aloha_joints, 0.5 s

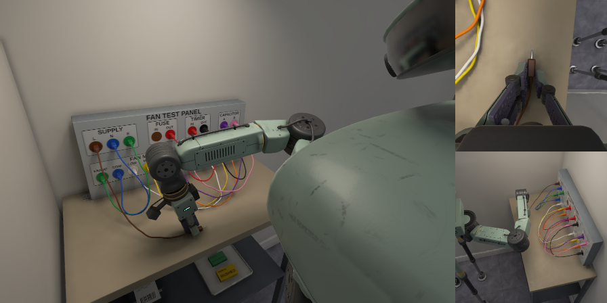R joints 44 108 -85 127 105 -100 171, 577 69 25, 1 -29 -96, -100 -3 0, 12. Torso joints 611. Base. Camera 122 272 529, 74 -49 -46, -52 -85 7
[0.765, 1.886, -1.487, 2.214, 1.828, -1.742, 2.987, 0.10, 0.611, 0.000, 0.000, 0.000]

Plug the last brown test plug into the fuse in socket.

[0.777, 1.948, -1.299, 2.069, 1.863, -1.862, 2.541, 0.00, 0.610, 0.000, 0.000, 0.000]
